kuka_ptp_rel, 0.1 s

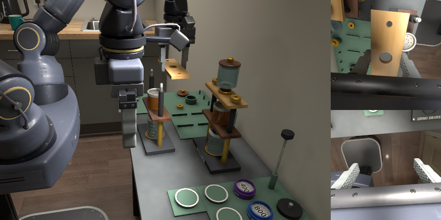R joints -46 -13 -48 118 -31 73 9, 303 -321 272, 0 0 -100, 0 -100 0, 110. L joints -13 41 27 82 -35 76 -38, 477 13 256, 1 1 -100, -100 -4 -1, 57. Torso joints 530. Base. Camera 276 -710 503, 22 86 -47, 97 -22 4

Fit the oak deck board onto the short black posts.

L: PTP_REL {A1 -0.25, A2 -0.07, A3 0.06, A4 -0.23, A5 0.11, A6 0.33, A7 0.11}
L: GRIP(47.3)
